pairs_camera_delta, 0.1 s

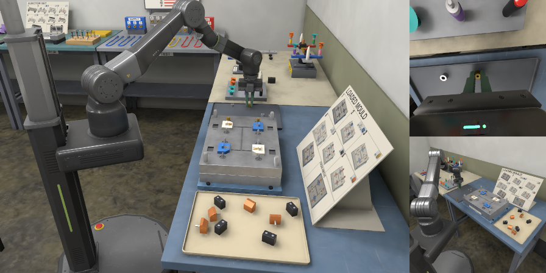R 215 -158 1632, 2 87 49, 99 5 -12, 11. Base. Camera 687, -2 -87 -49

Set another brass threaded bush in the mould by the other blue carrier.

position x=-3 y=-3 z=-13 grip=-11 | base forward=+0 left=+0 turn_left=+0.0
